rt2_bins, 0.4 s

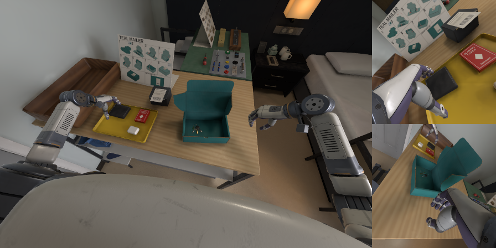R 498 -257 1028, -1 0 -100, 34 94 0, 31, tips 15 24 124, 21 70 125, 4 70 126, -12 70 122, -27 72 109. L 504 539 947, 0 0 -100, -100 9 0, 96, tips 15 13 123, 21 -106 124, 4 -105 126, -13 -107 121, -28 -101 104. Base. Head 11 57. Camera 118 14 1542, 53 11 -84, 20 -98 0

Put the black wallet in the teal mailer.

0 128 128 128 128 128 128 173 128 128 128 128 128 128 128 128 128 128 128 128 128 128 128 133 127 132 128 128 128 0 128 128 128 128 128 128 128 128 128 128 128 128 128 128 128 128 128 128 128 128
